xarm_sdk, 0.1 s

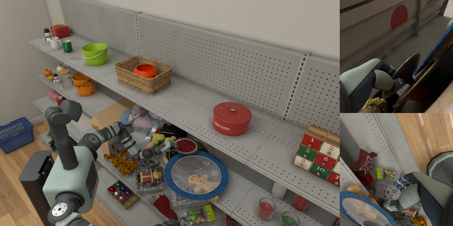R 587 -84 923, 55 83 -13, -7 -11 -99, 44, tips 13 11 104, 17 67 105, 3 68 105, -11 68 102. L 569 416 934, 84 26 -47, -47 -9 -88, 0, tips 13 -34 104, 17 -44 105, 4 -43 104, -10 -42 102. Camera 482 -791 2079, 3 82 -58, 100 -4 0
right.set_servo_cartesian([586.5, -84.4, 923.0, -97.6, -0.1, -33.5])
right.set_gripper_position(465)
right.move_thumb(12.7, 11.0, 104.5)
right.move_index(17.3, 67.4, 105.2)
right.move_middle(3.2, 68.0, 104.9)
right.move_ring(-10.5, 67.8, 101.9)
left.set_servo_cartesian([569.1, 416.3, 934.0, -118.2, 2.6, -74.0])
left.set_gripper_position(0)
left.move_thumb(13.4, -33.6, 103.6)
left.move_index(16.6, -43.7, 104.6)
left.move_middle(3.7, -42.7, 104.4)
left.move_ring(-10.3, -42.2, 102.1)

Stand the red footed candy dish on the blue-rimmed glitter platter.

right.set_servo_cartesian([586.2, -84.4, 923.2, -97.6, -0.1, -33.5])
right.set_gripper_position(462)
right.move_thumb(12.6, 11.5, 104.5)
right.move_index(17.3, 67.6, 105.2)
right.move_middle(3.3, 68.1, 104.9)
right.move_ring(-10.5, 68.0, 101.9)
left.set_servo_cartesian([570.3, 418.3, 947.6, -118.2, 8.0, -77.0])
left.move_thumb(16.8, -62.2, 87.3)
left.move_index(16.6, -27.9, 96.4)
left.move_middle(4.1, -35.2, 100.4)
left.move_ring(-9.6, -38.2, 100.4)
